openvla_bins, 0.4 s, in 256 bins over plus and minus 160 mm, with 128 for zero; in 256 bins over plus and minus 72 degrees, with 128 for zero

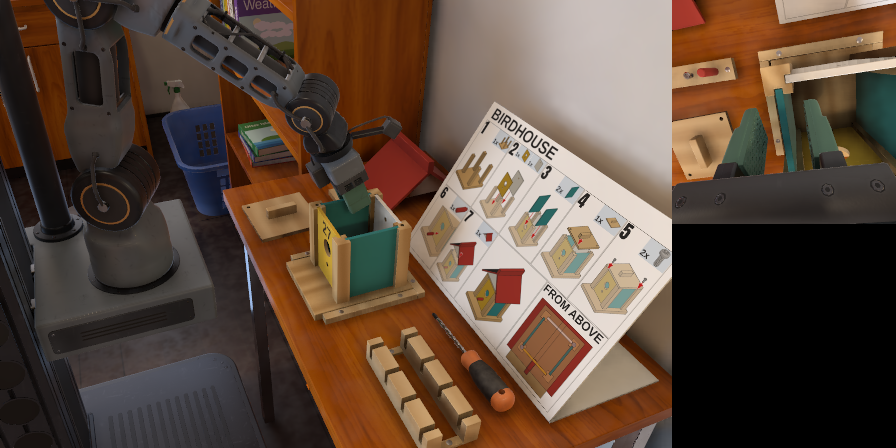R 28 -48 1006, 33 68 65, 40 53 -75, 37. Base. Camera 678, 0 -82 -58

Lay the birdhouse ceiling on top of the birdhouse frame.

118 109 128 123 91 109 119 128 128 128
